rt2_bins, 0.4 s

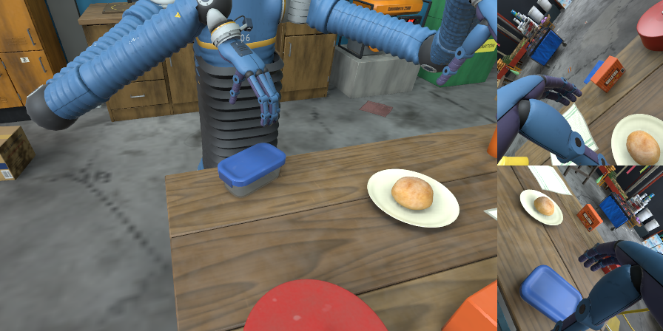R 620 -106 185, 4 3 -100, 90 43 5, 116, tips 15 -27 139, 23 111 142, 6 111 142, -11 112 138. L 854 231 284, 0 0 -100, -100 0 0, 116, tips 15 27 139, 23 -111 142, 6 -111 142, -10 -112 137. Camera 1232 -282 505, -77 21 -61, 26 96 1

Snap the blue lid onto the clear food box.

1 128 128 128 128 128 128 0 128 128 128 128 128 128 128 128 128 128 128 128 128 128 128 128 128 128 0 128 128 128 128 128 128 128 128 128 128 128 128
